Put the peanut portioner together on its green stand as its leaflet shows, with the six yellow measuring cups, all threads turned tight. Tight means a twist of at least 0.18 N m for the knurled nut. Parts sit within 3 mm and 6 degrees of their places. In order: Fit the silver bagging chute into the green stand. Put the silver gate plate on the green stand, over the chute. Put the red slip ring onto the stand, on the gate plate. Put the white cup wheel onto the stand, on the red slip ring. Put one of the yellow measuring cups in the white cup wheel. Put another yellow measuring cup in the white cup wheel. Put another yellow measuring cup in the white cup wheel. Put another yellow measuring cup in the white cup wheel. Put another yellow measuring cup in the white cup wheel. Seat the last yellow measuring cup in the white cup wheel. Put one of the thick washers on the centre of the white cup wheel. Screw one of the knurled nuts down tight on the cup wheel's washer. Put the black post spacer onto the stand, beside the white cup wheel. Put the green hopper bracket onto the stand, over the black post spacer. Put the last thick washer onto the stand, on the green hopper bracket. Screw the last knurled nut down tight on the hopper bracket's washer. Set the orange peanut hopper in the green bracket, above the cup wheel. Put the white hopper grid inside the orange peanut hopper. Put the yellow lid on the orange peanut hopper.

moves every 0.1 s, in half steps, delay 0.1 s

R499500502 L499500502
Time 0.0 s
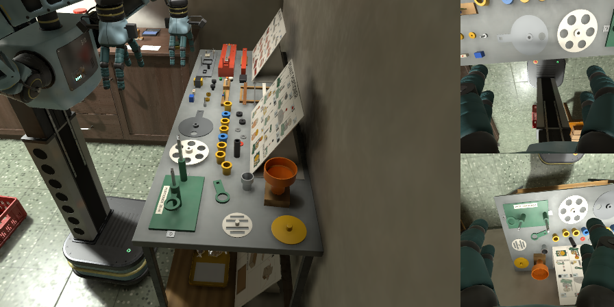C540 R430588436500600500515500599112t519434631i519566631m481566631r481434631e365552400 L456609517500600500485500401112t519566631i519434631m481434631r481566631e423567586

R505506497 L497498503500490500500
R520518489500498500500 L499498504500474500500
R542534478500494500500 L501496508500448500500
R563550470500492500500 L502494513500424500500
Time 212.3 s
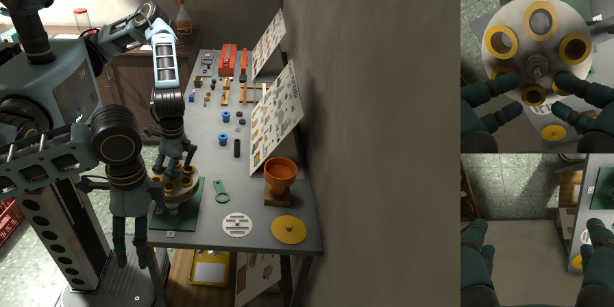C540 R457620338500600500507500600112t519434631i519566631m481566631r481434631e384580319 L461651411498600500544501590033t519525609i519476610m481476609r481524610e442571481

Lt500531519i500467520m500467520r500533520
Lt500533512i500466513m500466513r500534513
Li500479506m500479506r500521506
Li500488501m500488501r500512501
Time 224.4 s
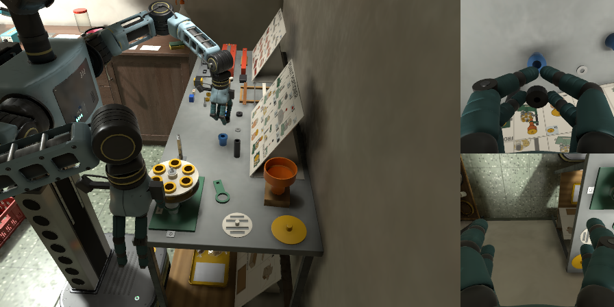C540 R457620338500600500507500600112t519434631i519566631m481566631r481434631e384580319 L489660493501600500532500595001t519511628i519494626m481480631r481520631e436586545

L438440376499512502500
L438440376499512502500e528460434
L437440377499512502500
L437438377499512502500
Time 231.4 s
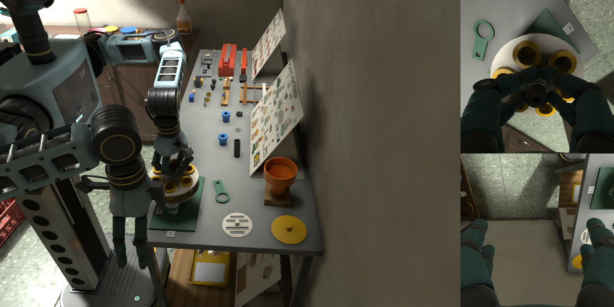C540 R457620338500600500507500600112t519434631i519566631m481566631r481434631e384580319 L459649409500600500419500441000t519510627i519495625m481480631r481519631e450590485

L473498501500652500500
L472498505500652500500
L474498509500652500500
L477498514499652502500
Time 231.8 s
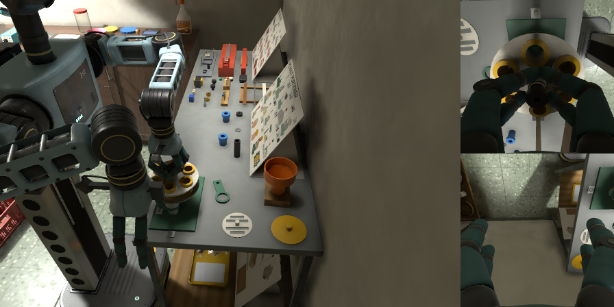C540 R457620338500600500507500600112t519434631i519566631m481566631r481434631e384580319 L455649409500600500402500520000t519510627i519495625m481480631r481519631e450592485

L480498517499650502500
L484498518500634500500
L488498516500612500500
L492498512502574501500t500503501i500496502m500513496r500488496
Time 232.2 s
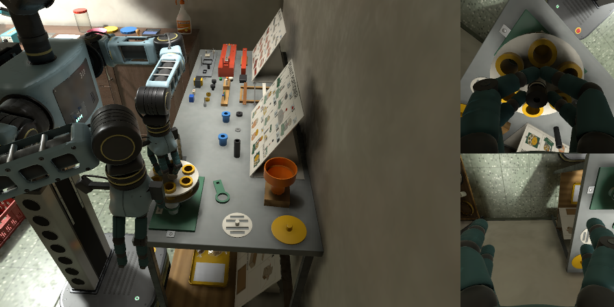C540 R457620338500600500507500600112t519434631i519566631m481566631r481434631e384580319 L452649411500600499447500585000t519510627i519495625m481480631r481519631e451593488

L495498509502540501500t500510503i500487504m500503499r500498499
L496498505t500515503i500480505m500495500r500505500
Li500483504m500494500r500506500
Lt500507501m500494500r500506500
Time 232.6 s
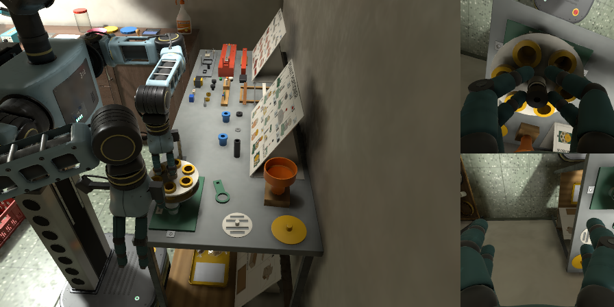C540 R457620338500600500507500600112t519434631i519566631m481566631r481434631e384580319 L452649412499600500476500597017t519519630i519485629m481479631r481521631e451594489

Lm500497501r500503501
Lr500501500
L499500502500496500500m500501500
L500500497500474500500r500499500e498494493
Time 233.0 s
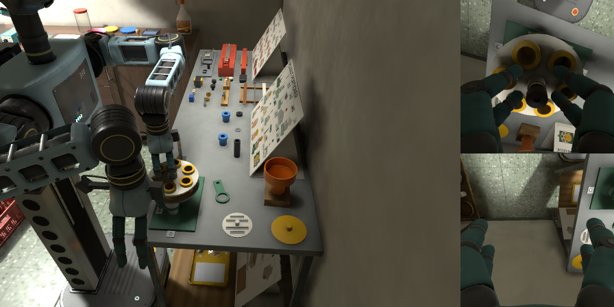C540 R457620338500600500507500600112t519434631i519566631m481566631r481434631e384579319 L452649412499600500476500597034t519525631i519475631m481473632r481526631e451594489

L501498493500444500500
L505498488500406500500
L509498487498378499500
L515500486500360497500
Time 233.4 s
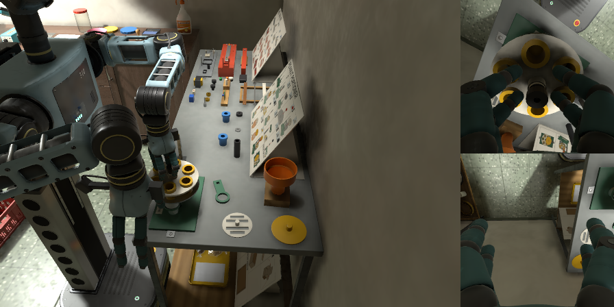C540 R457620338500600500507500600112t519434631i519566631m481566631r481434631e384579319 L452649411499600500447499585034t519525631i519475631m481474631r481525631e451593487

L518500489500352497500
L519498493500350500500
L520498499500348500500
L521498503500348500500
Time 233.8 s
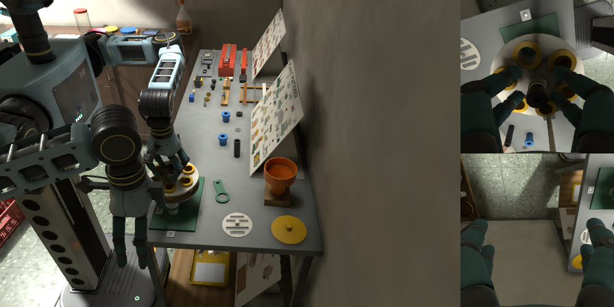C540 R457620338500600500507500600112t519434631i519566631m481566631r481434631e384579319 L455649408499600500402499521035t519525631i519475631m481475631r481525631e450592485

L520498507498348499500
L519498511500348497500
L517498517500348497500e499482510
L514500520500348500500
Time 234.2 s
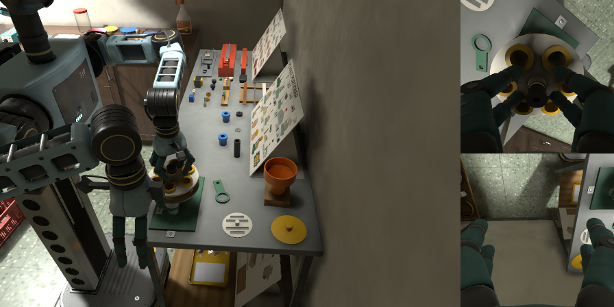C540 R457620338500600500507500600112t519434631i519566631m481566631r481434631e384579319 L459649409500600500418500443035t519525631i519475631m481475631r481525631e450591485

L512500523500348500500
L506498524500348500500
L501498527500348500500
L496498526500348500500
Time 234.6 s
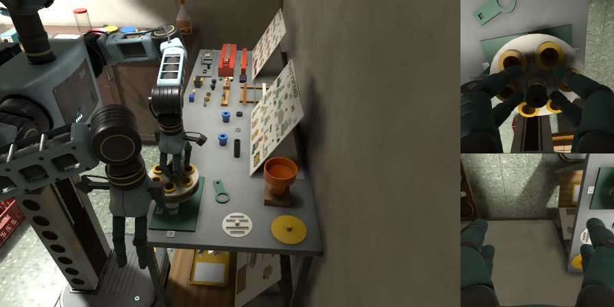C540 R457620338500600500507500600112t519434631i519566631m481566631r481434631e384580319 L461649412500600500487500401035t519525631i519475631m481475631r481525631e450588488

L491498526500348500500
L488498524500348500500
L482498521502348501500
L478500516502348501500
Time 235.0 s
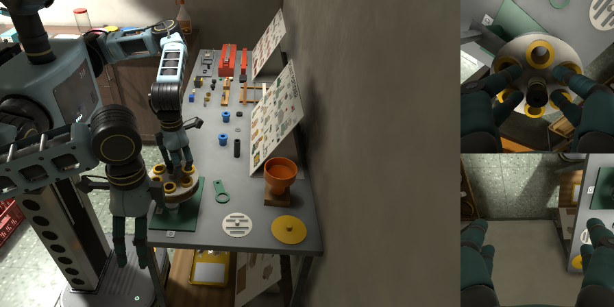C540 R457620338500600500507500600112t519434631i519566631m481566631r481434631e384580319 L460649416501600500564499423035t519525631i519475631m481475631r481525631e450585492

L477500512502348501500
L475500508500348500500e491470498
L475498505500350500500
L476498500500366500500
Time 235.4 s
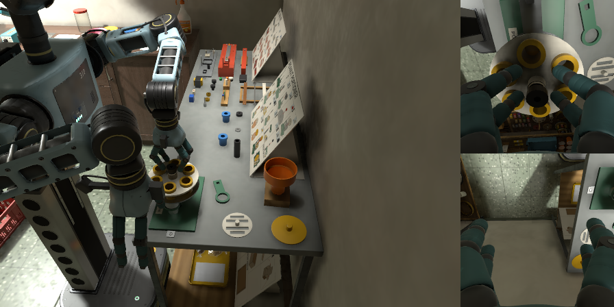C540 R457620338500600500507500600112t519434631i519566631m481566631r481434631e384580319 L456649417500600500600500495035t519525631i519475631m481475631r481525631e449582493

L480498499500388500500t500494500i500506500m500506500r500494500
L487498500502426501500t500498500i500502500m500502500r500498500
Lt500495499i500509498m500509498r500491498
Lt500495500i500505500m500505500r500495500
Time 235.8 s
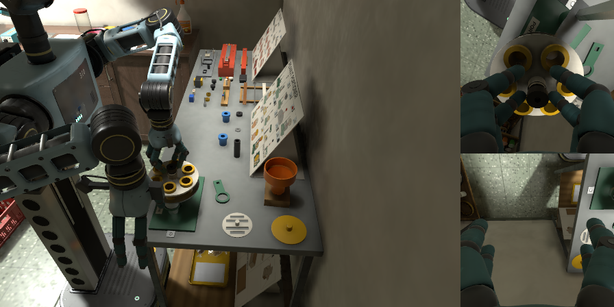C540 R457620338500600500507500600112t519434631i519566631m481566631r481434631e384579319 L454649417500600501588499547028t519522631i519478631m481478631r481522631e448577492

Lt500496500r500501500
Lt500496500i500503500m500499500r500501500
Lt499500500i500501500m500502499r500498499
L499500502t500496498i500507497m500509497r500489497
Lt500492497i500514495m500517495r500482495
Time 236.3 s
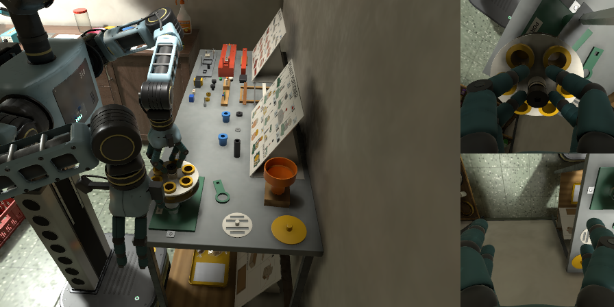C540 R457620338500600500507500600112t519434631i519566631m481566631r481434631e384579319 L454648417500600501585500553018t519517631i519483631m481479631r481522631e448577491

Lt500489496i500517493m500520492r500479492
hold
Lt500497498i500506497
Lt500503502i500496502m500511497r500489497
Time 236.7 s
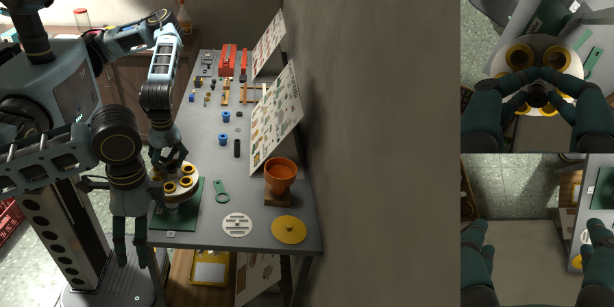C540 R457620338500600500507500600112t519434631i519566631m481566631r481434631e384579319 L454649417500600501585500553000t518509627i519496626m481481631r481520631e448577491

Lt500507503i500490504m500504499r500496499
Lr500495499
Lt500500499i500499500m500512496r500488496
Lt500492497i500510495m500519493r500481493
Lt500492496i500513494m500520492r500479492
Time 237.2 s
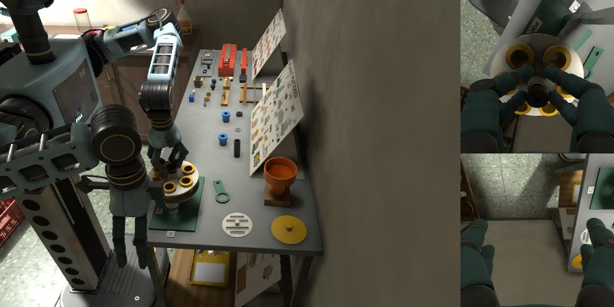C540 R457620338500600500507500600112t519434631i519566631m481566631r481434631e384580319 L454648417500600501585500553010t518515630i519488629m481480631r481521631e448577491

Lt500495498i500509496r500480492
hold
Lt500503502i500496502m500510497r500489497
Lt500507503i500490504m500504499r500495499
hold
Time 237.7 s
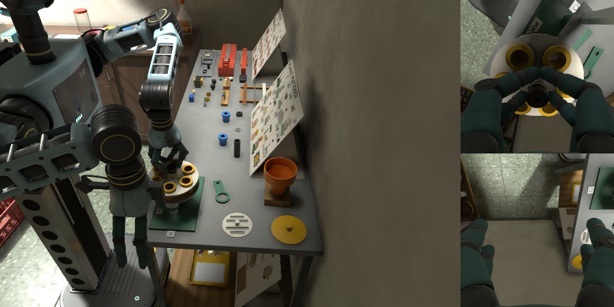C540 R457620338500600500507500600112t519434631i519566631m481566631r481434631e384579319 L454649417500600501585500553000t518510628i519495627m481481631r481520631e448577491

Lt500500499i500499500m500511496r500488496
Lt500492497i500510496m500519493r500481493
Lt500492496i500513494m500520492r500480492
Lt500495498i500509496r500480492
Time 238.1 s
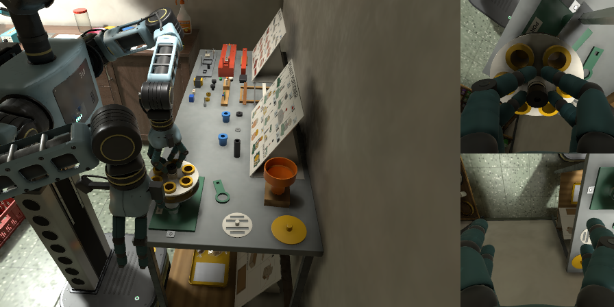C540 R457620338500600500507500600112t519434631i519566631m481566631r481434631e384580319 L454649417500600501585500553000t518510628i519494627m481481631r481520631e448577491

hold
Lt500503502i500496502m500510497r500489497
Lt500507503i500490504m500504499r500495499
hold
Lt500500499i500499500m500512496r500488496
Lt500492497i500511495m500519493r500481493
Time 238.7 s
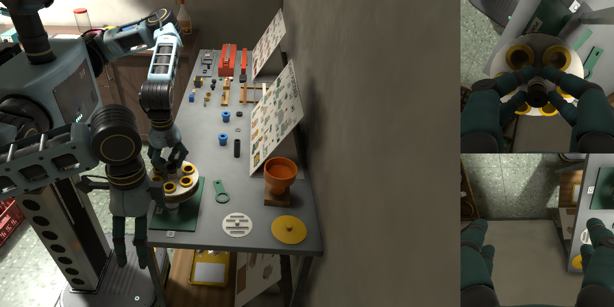C540 R457620338500600500507500600112t519434631i519566631m481566631r481434631e384579319 L454648417500600501585500553009t518514630i519489629m481480631r481521631e448577491

Lt500492497i500513494m500520492r500480492
Li500509496r500480492
Lt501500500i500501500m500515494r500484494
Lt500506502i500491503m500505498r500494498
Lt500507503i500490504m500504499r500495499
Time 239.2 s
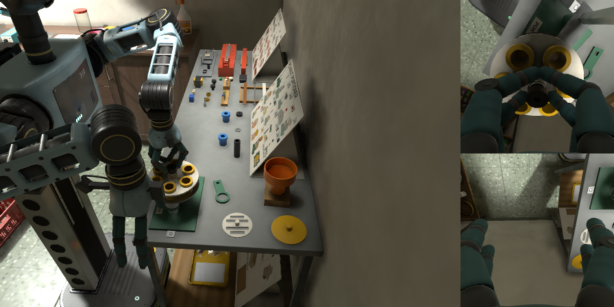C540 R457620338500600500507500600112t519434631i519566631m481566631r481434631e384580319 L454649417500600501585500553000t518509628i519496626m481481631r481520631e448577491

Lt500504501i500495502m500508498r500492498
Lt500496498i500506498m500515495r500484495
Lt500491496i500513494m500520492r500479492
Li500511495r500480492
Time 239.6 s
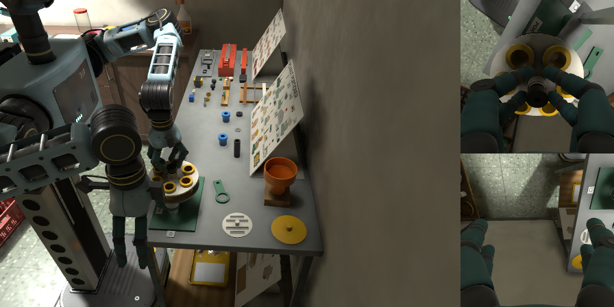C540 R457620338500600500507500600112t519434631i519566631m481566631r481434631e384580319 L454649417500600501585500553010t519514630i519489629m481480631r481520631e448577491

Lt500496499i500506497
Lt500503502i500496502m500511497r500489497
Lt500507503i500490504m500504499r500496499
hold
Lt500500499i500500499m500512496r500488496
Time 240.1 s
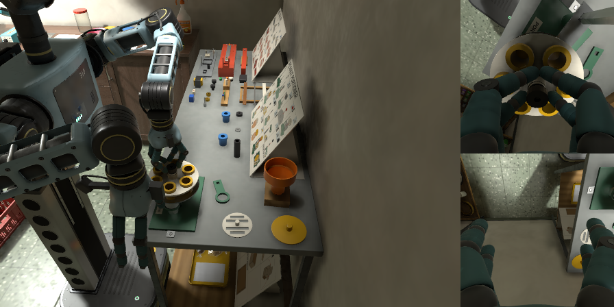C540 R457620338500600500507500600112t519434631i519566631m481566631r481434631e384580319 L454649417500600501585500553000t519510628i519494627m481481631r481520631e448577491

Lt500493497i500511495m500519493r500481493
Lt500492496i500512494m500520492r500479492
Lt500495498i500508496r500480492
Li500504498
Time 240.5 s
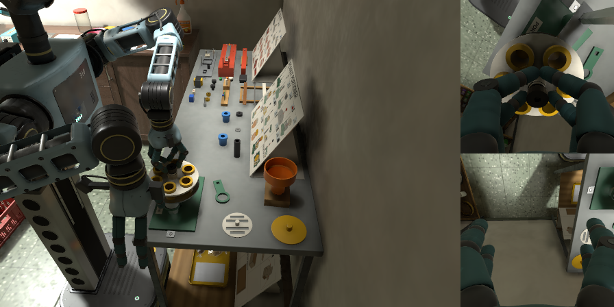C540 R457620338500600500507500600112t519434631i519566631m481566631r481434631e384580319 L454649417500600501585500553000t519509627i519496626m481481631r481520631e448577491

Lt500503502i500495503m500510497r500489497
Lt500507503i500490504m500504499r500495499
hold
Lt500499500i500500499m500511496r500488496
Lt500492497i500511496m500519493r500481493
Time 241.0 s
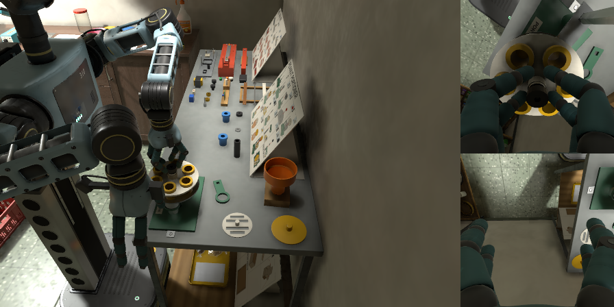C540 R457620338500600500507500600112t519434631i519566631m481566631r481434631e384579319 L454648417500600501585500553009t519514630i519489629m481480631r481521631e448577491

Lt500491496i500512495m500520492r500480492
Lt500495497r500480492
L499500504498510499500t500499499i500503498m500517493r500482493
L503500505498534499500t500505502i500493503m500507498r500492498
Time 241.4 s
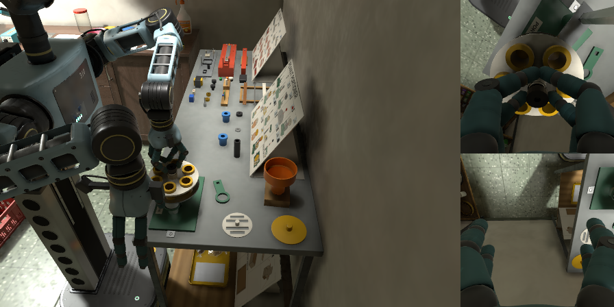C540 R457620338500600500507500600112t519434631i519566631m481566631r481434631e384579319 L454649417500600501585500553000t519509627i519496626m481481631r481520631e448577491

L508498507500568500500t500507503i500490504m500504499r500495499
L513498506500602500500t500505502i500493503m500506498r500494498
L519500506500628500500t500497499i500503498m500514495r500486495
L521500503500642500500t500491496i500512494m500520492r500479491
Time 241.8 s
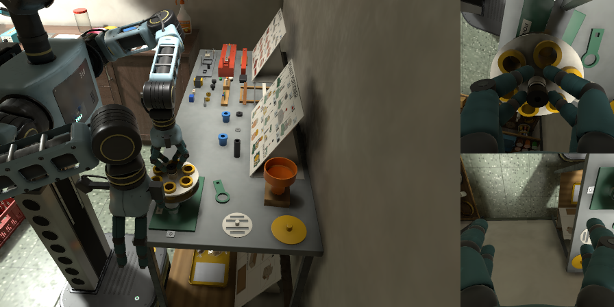C540 R457620338500600500507500600112t519434631i519566631m481566631r481434631e384579319 L455648418500600501598500518010t519515630i519489629m481480631r481521631e448579492

L521500497500648500500t500492497r500480492
L521500491500652500500i500507497
L516500487498652499500t500502501i500498501m500513496r500488496
L514500483498652499500t500507503i500490504m500504499r500496499
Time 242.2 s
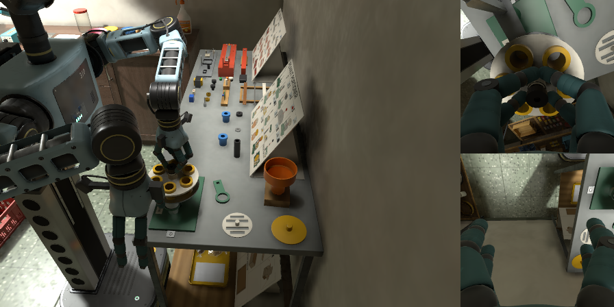C540 R457620338500600500507500600112t519434631i519566631m481566631r481434631e384580319 L459649417500600501582501442000t519508627i519496626m481481631r481519631e450583492

L510498482498652499500
L505500478498652499500t500502500i500498501m500510497r500490497
L500500479498652499500t500494497i500509496m500518494r500483494
L495500478498652499500t500492496i500513494m500521492r500480492
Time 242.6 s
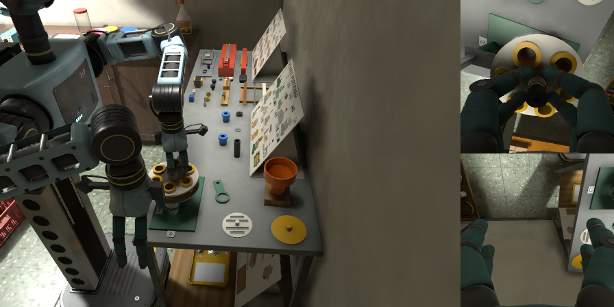C540 R457620338500600500507500600112t519434631i519566631m481566631r481434631e384580319 L461649413500600500513500401008t519514629i519489629m481480631r481519631e450587490

L491500479500652500500t500494498
L487500481500652500500i500505498
L482500484500652500500t500502501i500497501m500513495r500488496
L479498487497652500500t500507503i500490504m500505499r500496499
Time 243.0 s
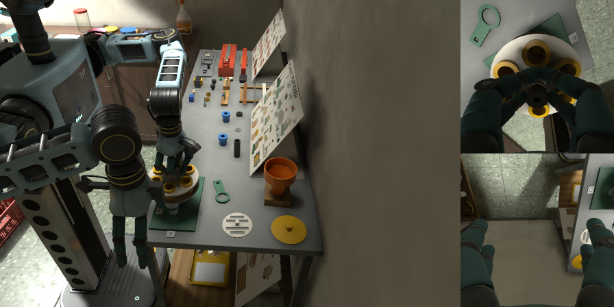C540 R457620338500600500507500600112t519434631i519566631m481566631r481434631e384580319 L460649410500600500436500423000t519509627i519496626m481480631r481519631e450590486

L477498490499652502500
L474500496499654502500t500501501i500498501m500511497r500491497
L473500501500654500500t500493497i500509496m500518493r500483493
L474500506500652500500t500491496i500512494m500520492r500480492
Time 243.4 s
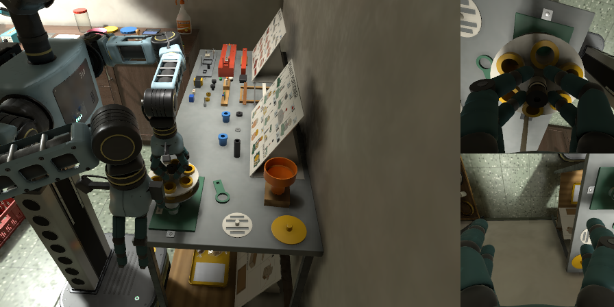C540 R457620338500600500507500600112t519434631i519566631m481566631r481434631e384579319 L457649408500600500400500496008t519514630i519489629m481480631r481520631e450591485

L475500510500652500500t500494497m500520492
L477498514499652502500t500499500i500503499m500518494r500483494
L482498518499646502500t500505502i500493503m500508498r500493498
L486498520499628502500t500507503i500490504m500504499r500496499
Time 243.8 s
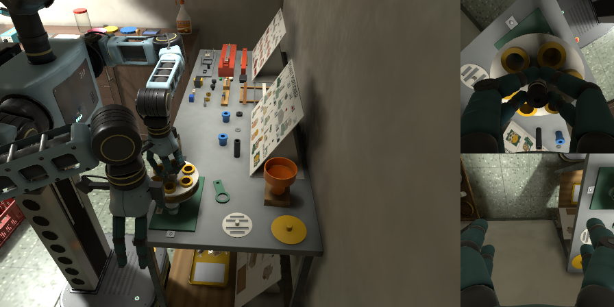C540 R457620338500600500507500600112t519434631i519566631m481566631r481434631e384580319 L453649410500600500429500571000t519509628i519495626m481481631r481520631e450593486

L490500515500600500500t500507502r500496499
L494500510502564501500t500507501i500491502m500501499r500499499
Lt500509501i500489502m500497500r500503500
Lt500509501i500488502m500495500r500505500
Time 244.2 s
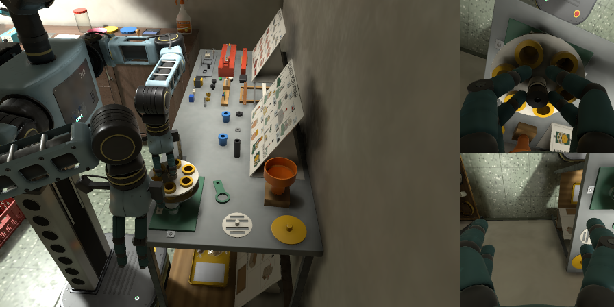C540 R457620338500600500507500600112t519434631i519566631m481566631r481434631e384580319 L452649412499600500474500597017t519518630i519485629m481480631r481521631e451594488

Lm500495500
hold
hold
hold
L499498502498490499500
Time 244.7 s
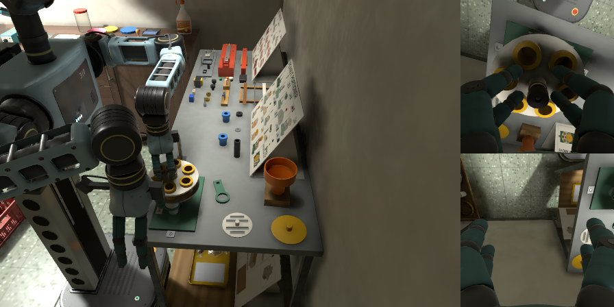C540 R457620338500600500507500600112t519434631i519566631m481566631r481434631e384579319 L452649412499600500477499597035t519525631i519475631m481474631r481526631e451594488

L500498497498464499500
L501498493500432500500
L505500488500396500500e495486485
L510500485500372500500e494488482
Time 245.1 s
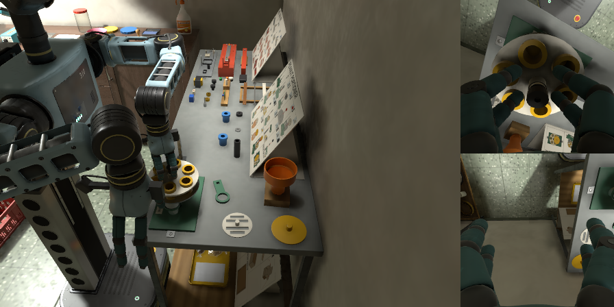C540 R457620338500600500507500600112t519434631i519566631m481566631r481434631e384579319 L452649411499600500457500590035t519526631i519475631m481474631r481526631e451594488

L516500487501356498500
L519498490500352500500
L521498494500348500500
L521498500498348499500
